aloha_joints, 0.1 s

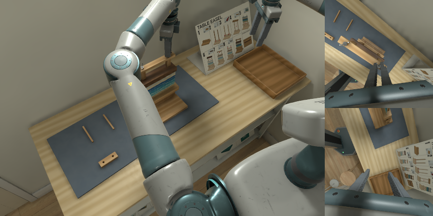R joints 104 50 -86 89 -81 105 145, 633 -365 390, 0 0 -100, 97 -25 -1, 69. L joints 100 7 -88 58 -84 96 -70, 736 11 347, 2 -2 -100, 85 -53 2, 12. Torso joints 773. Base. Camera 11 326 1061, 53 -21 -82, -37 -93 -1
[1.739, 0.120, -1.537, 1.013, -1.463, 1.677, -1.227, 0.10, 1.818, 0.879, -1.508, 1.555, -1.413, 1.824, 2.529, 0.54, 0.773, 0.000, 0.000, 0.000]

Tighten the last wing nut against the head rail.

[1.731, 0.119, -1.523, 1.012, -1.476, 1.680, -1.689, 0.00, 1.818, 0.879, -1.508, 1.555, -1.413, 1.824, 2.529, 0.54, 0.773, 0.000, 0.000, 0.000]
